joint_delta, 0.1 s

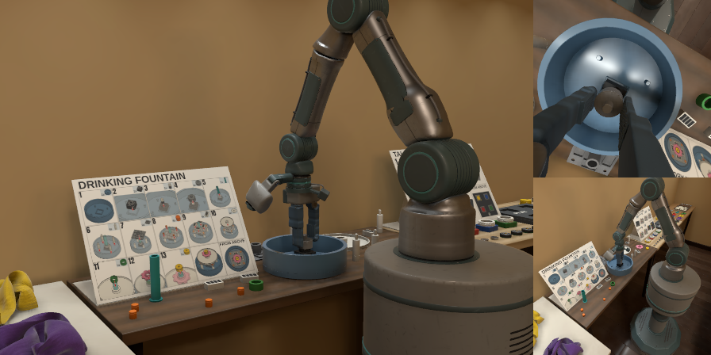R joints 3 27 128 -1 25 -2, 448 -21 76, 0 -1 -100, -1 100 -1, 40. Torso joints 180. Base. Camera -619 1073 470, 73 -67 -14, -68 -74 -1

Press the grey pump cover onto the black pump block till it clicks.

R501504500500496500461 B500500500
